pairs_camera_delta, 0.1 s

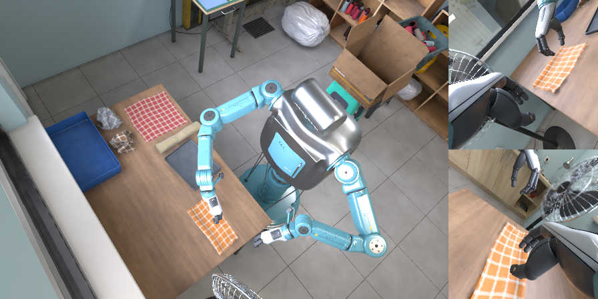R -47 295 1468, -12 50 86, 41 81 -41, 40, tips 15 19 124, 21 74 125, 4 74 125. L 164 406 1400, -29 51 81, 90 -13 41, 30, tips 15 -24 124, 22 -69 125, 4 -70 125. Base. Camera 1505, 13 -48 -87

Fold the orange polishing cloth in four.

R: position x=-3 y=+17 z=+6 rotation rx=+1.3 ry=-3.3 rz=-5.5 grip=+1 thumb thumb_x=+0 thumb_y=+0 thumb_z=+0 index index_x=+0 index_y=+0 index_z=+0 middle middle_x=+0 middle_y=+0 middle_z=+0 | L: position x=+0 y=+0 z=+0 grip=+1 thumb thumb_x=+0 thumb_y=+0 thumb_z=+0 index index_x=+0 index_y=+0 index_z=+0 middle middle_x=+0 middle_y=+0 middle_z=+0 | base forward=+0 left=+0 turn_left=+0.0
